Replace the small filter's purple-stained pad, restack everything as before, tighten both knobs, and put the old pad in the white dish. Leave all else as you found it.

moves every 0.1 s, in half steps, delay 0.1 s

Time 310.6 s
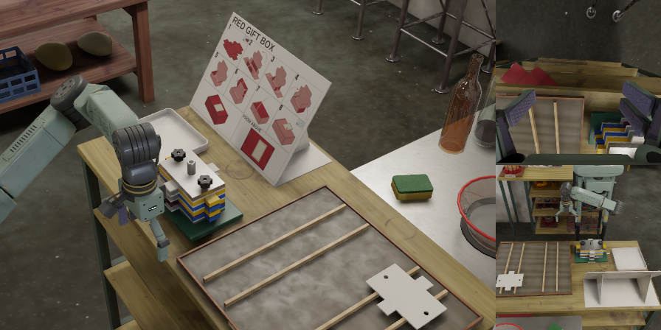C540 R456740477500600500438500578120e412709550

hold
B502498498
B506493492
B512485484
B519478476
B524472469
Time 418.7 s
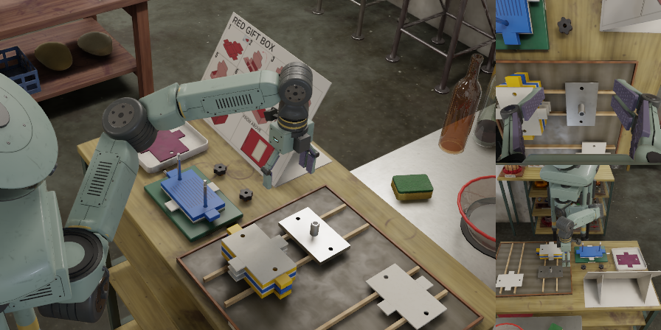C540 R533740526500600500581500559102e444707527

R594500415
R594500413
R594502415
R596502414
R596502414
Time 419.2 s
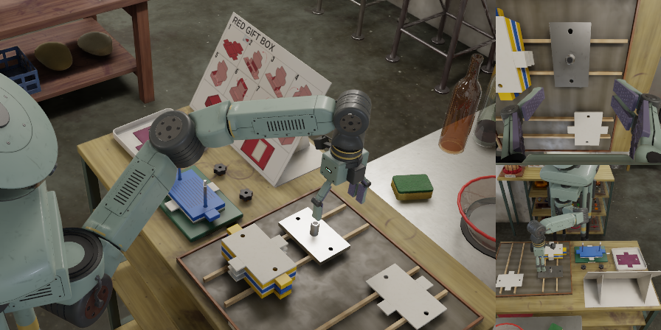C540 R559740502500600500581500559102e471706515

R594502415
R594508415
R582532429
R562556446
R537560469
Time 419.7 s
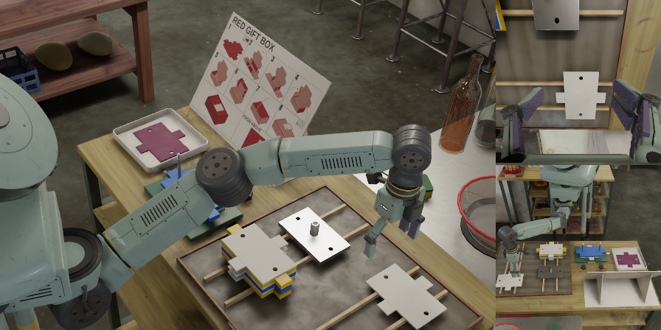C540 R583744480500600500581500559102e496709491

R513546491
R504524502
R501508503
hold
hold
R500516500
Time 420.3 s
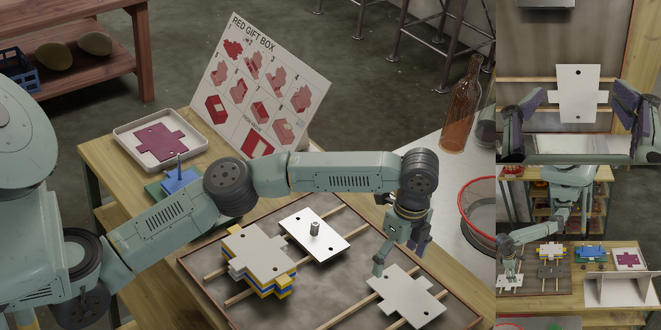C540 R586752478500600500581500559102e499714489

R500536500
R500556500499500502500
R500564500
R501552498
R500534500
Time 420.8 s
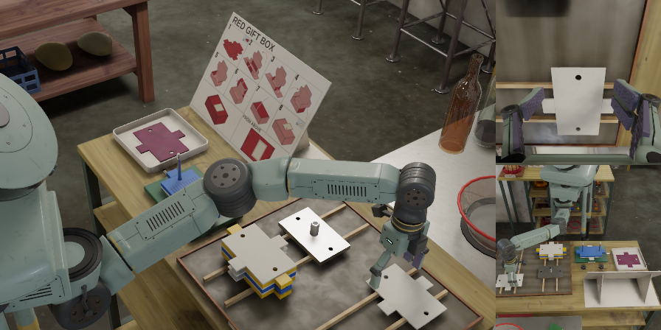C540 R586763478500600500581500559102e499719493

hold
R500504500
hold
R500500500500500500483
R500500500
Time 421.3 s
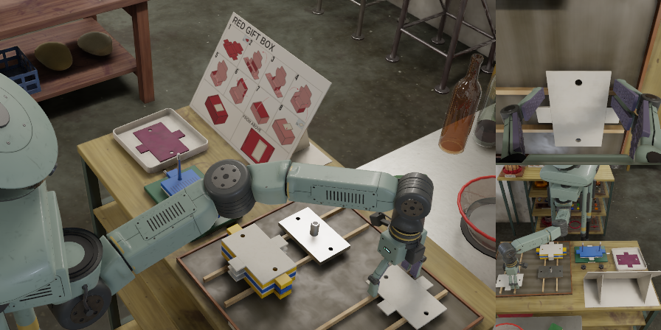C540 R586768477500600500581500559102e498721494

hold
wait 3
R500502500500500500493
R500502500500500500504
hold
hold
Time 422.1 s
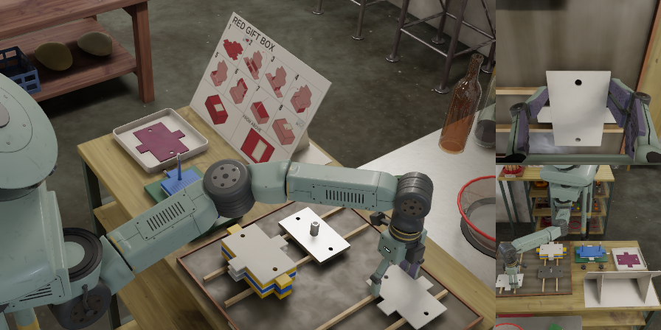C540 R586767478500600500581500559090e498720495

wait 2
R500488500
R500470500
R500438500
R497410501
R488394505
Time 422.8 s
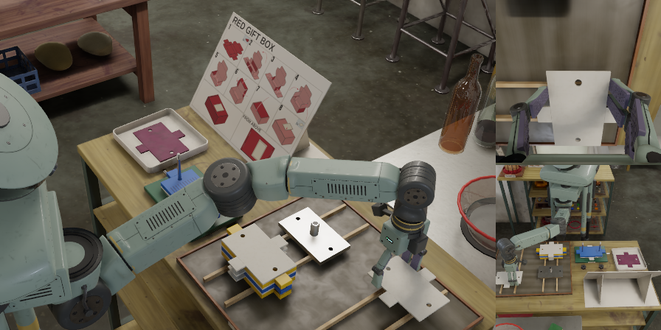C540 R586758478500600500581500559090e499718492

R475392514
R445422535
R416456552
R399484564e408484604
R397498563
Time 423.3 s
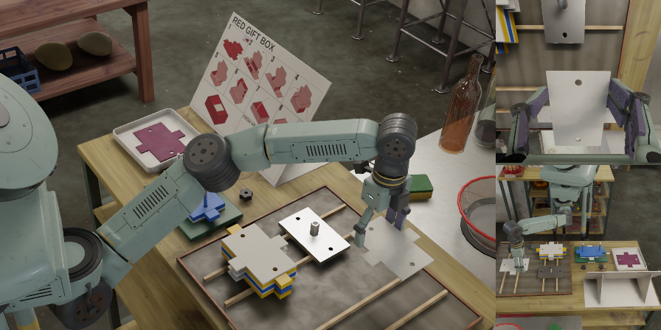C540 R572737486501600501580499559090e489706497

R395506564
R396504562
R394504566
R397504563
R395506564
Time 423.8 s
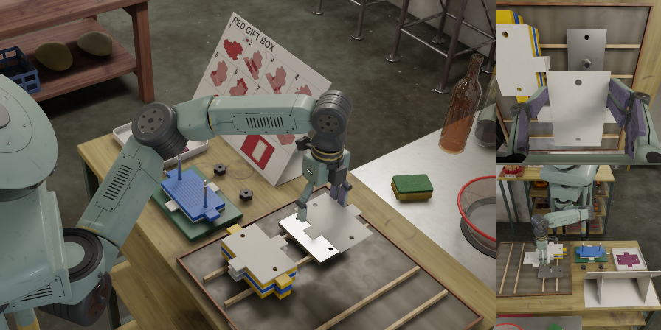C540 R544738503501600501581499559090e462704519

R396504562e397512541
R395504564e398516534
R395506564e398518525
R395504564
R394504566
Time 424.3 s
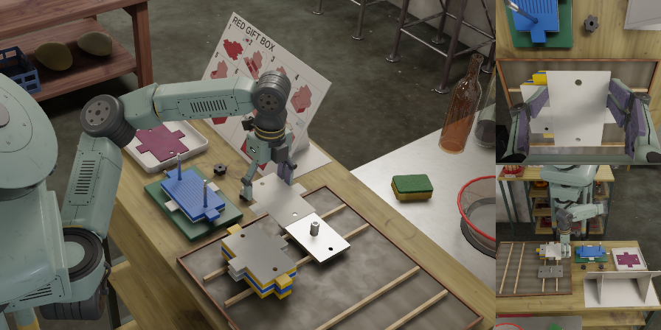C540 R515739520501600500581499559090e433707529

R397504563
R397506563
R395504564
R397504563e407498476
R404502559e416496472
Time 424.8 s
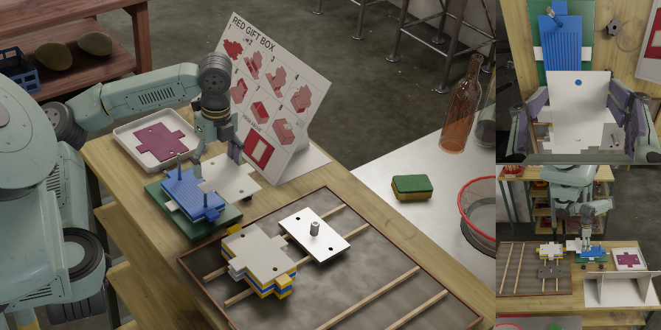C540 R487740538501600500581499559090e406712530

R411502554
R436502540
R458502526e470496485
R481500511e486488488
R495500502e496490494
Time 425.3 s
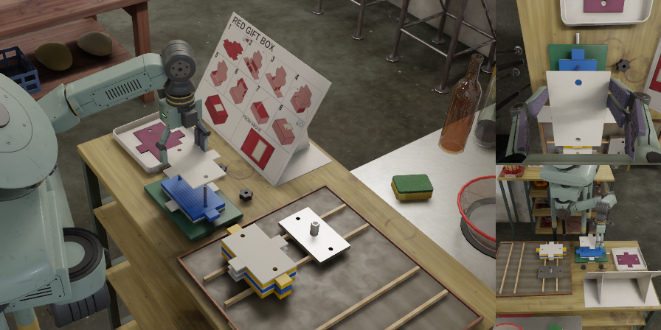C540 R469740549500600500580500559090e389713524

Re501498498
hold
R502500501
R501508503
R499516502
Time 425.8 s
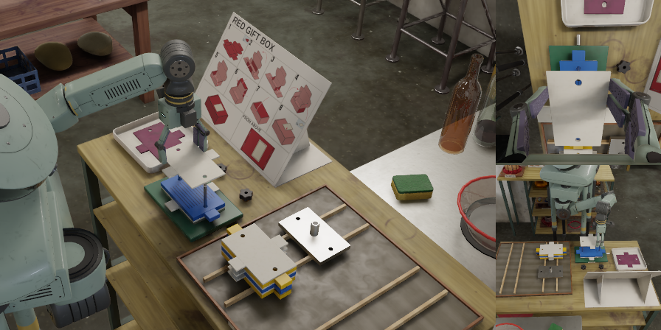C540 R469740549500600500581500559090e388712523

R499522502
R500524500
R500526500
R500532500500498500500
R500546500
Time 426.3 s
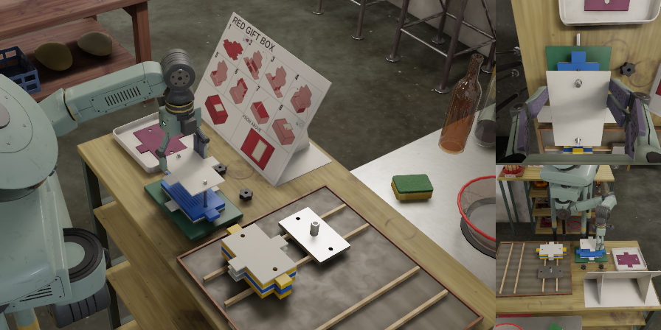C540 R469747549500600500580500559090e387715524

R500558500
R500558500
R500552500e489512499
R500536500e490494493
R500522500e493488492
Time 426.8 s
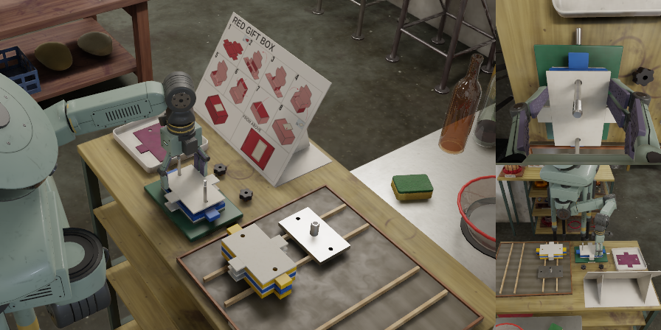C540 R469761549500600500580500560090e384720524

Re496494496
R500502500
hold
hold
R500502500500500500511
hold
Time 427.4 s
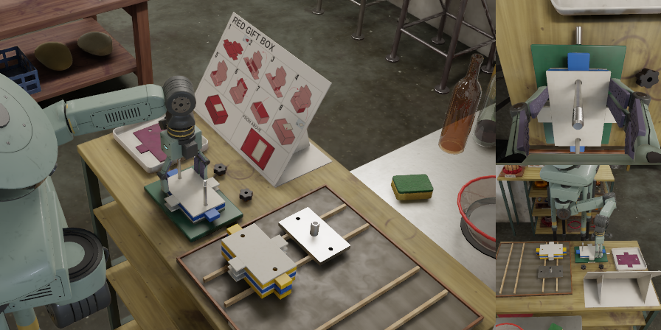C540 R469763549500600500580500560090e384718523

hold
hold
hold
hold
R500482500
R500460500
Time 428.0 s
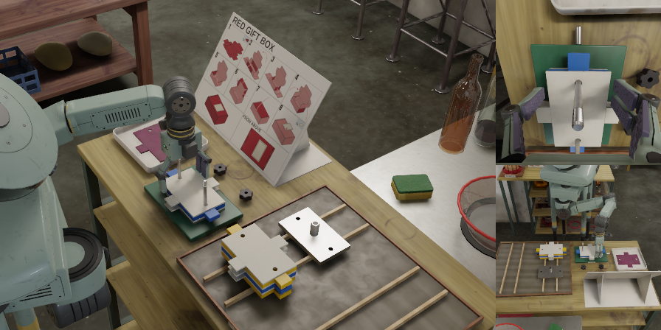C540 R469763549500600500580500560101e384719523

R500428500
R504404496498500499500
R520412472e530474503
R541440444500502500503e539492515
R560470420e549500522
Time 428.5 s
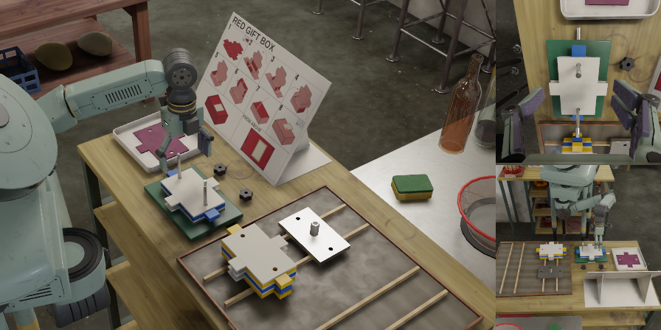C540 R472743545501600500580500560101e388711522

R569496405e556500523
R573506398e563496522
R573508398e570496521
R575506399e581500520
R575506399e589494515
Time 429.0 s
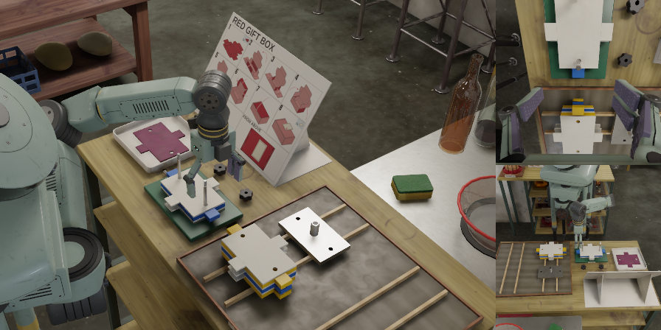C540 R491741519500600500580500559104e403710528

R570506403e583482503
R565506409
R549504433
R529502459
R513502482
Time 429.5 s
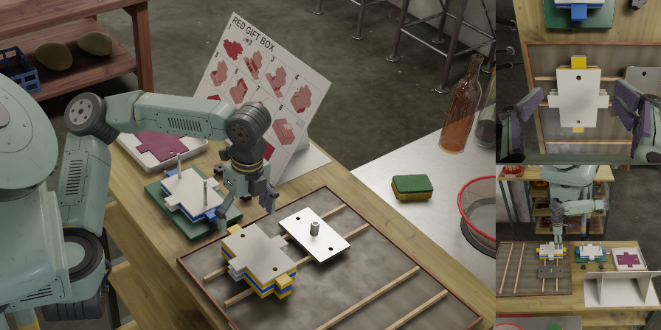C540 R507743496500600500581500559104e425705528

hold
hold
hold
R499514502
R499534502
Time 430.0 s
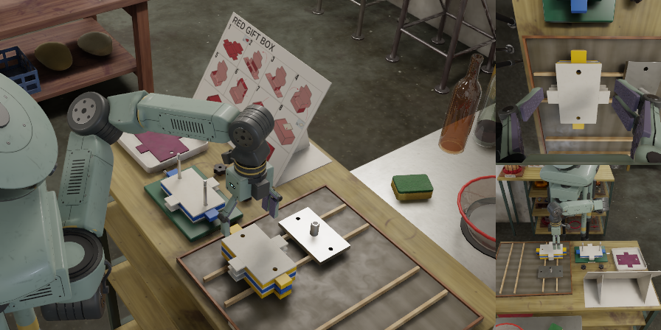C540 R508743495500600500580500559104e427704528

R499558502
R500574500
R500576500e500538518
R500570500e501536516
R500554500
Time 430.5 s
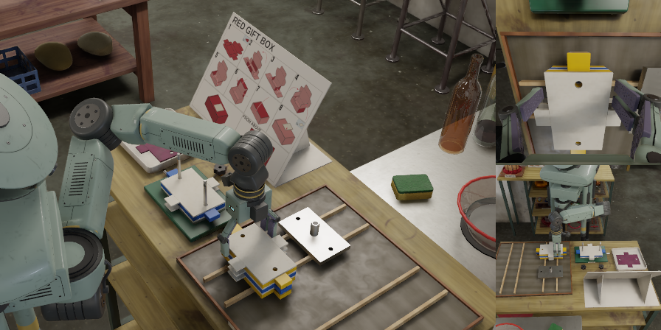C540 R508760495500600500580500559104e426710531

R500532500
R500514500
hold
hold
R500498500500500500466
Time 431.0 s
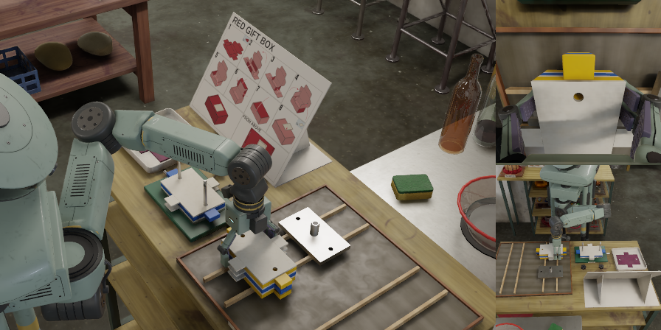C540 R508767495500600500580500559104e426714533

hold
hold
hold
hold
hold
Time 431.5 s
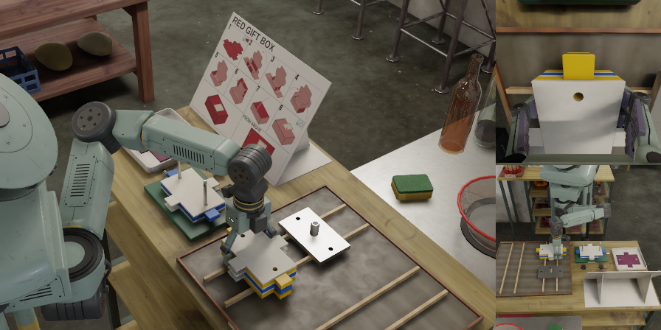C540 R508767495500600500580500559090e426714533

hold
hold
hold
hold
R500484500
R500466500
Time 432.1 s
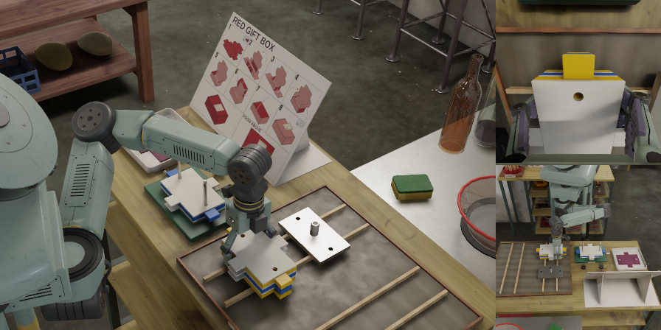C540 R508767495500600500580500559090e426714533

R500436500
R499410502
R495400506
R488402516e499484493
R471426541e480508504
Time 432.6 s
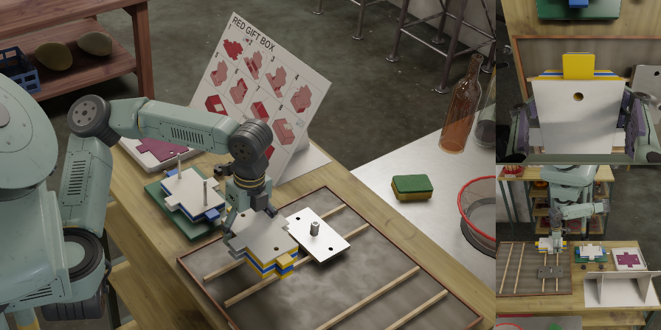C540 R508748496500600500581500559090e426706529

R451452567
R439480583
R432494592e421522501
R432504593e420516494
R432504593e418500482
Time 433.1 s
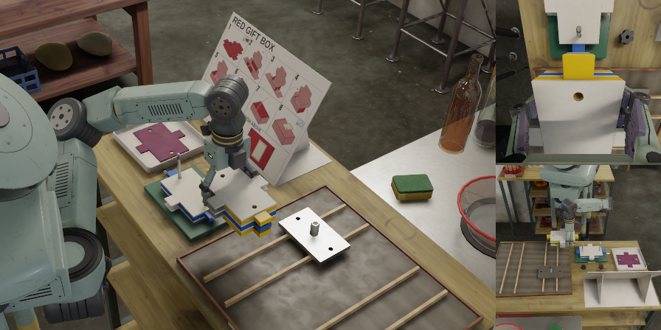C540 R494737513500600500581500559090e412710530

R433502590e429502481
R432502592500500500500e440512486
R435504591e444498479
R438502585e453494479
R453500564e470504488
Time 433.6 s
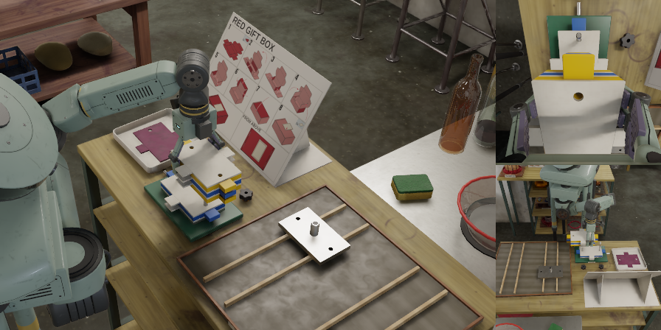C540 R476739539500600499581500559090e393711525

R470500543e485506495
R488500521
R497498505
hold
hold
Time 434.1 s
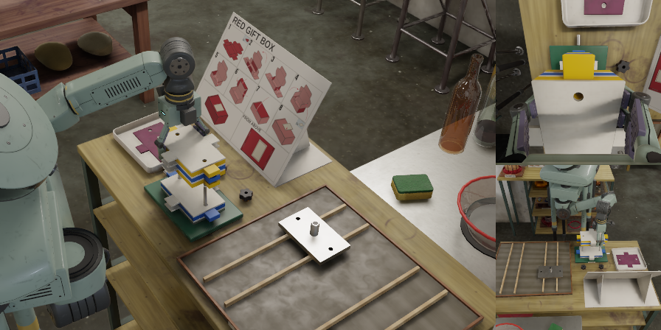C540 R469739549500600500581500559090e389712524

R500506500
R500516500
R500522500
R499522497
R499526497
